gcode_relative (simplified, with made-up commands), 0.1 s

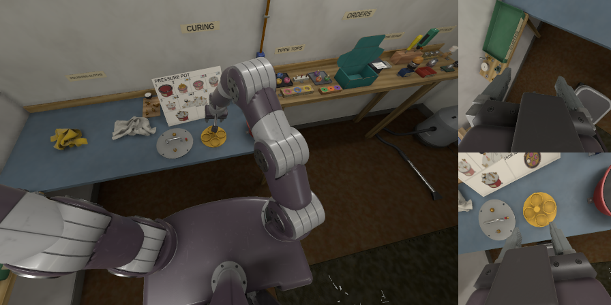R 578 -50 231, 40 10 -91, -4 -99 -13, 60. L 233 564 376, 21 46 -86, 30 -87 -39, 94. Base. Camera 7 -11 882, 49 -10 -87, -20 -98 0

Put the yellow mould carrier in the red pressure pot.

T1 G91 G1 X4.8 Y5.1 Z-21.1 A-1.5 B0.1 C0.1 S59.9
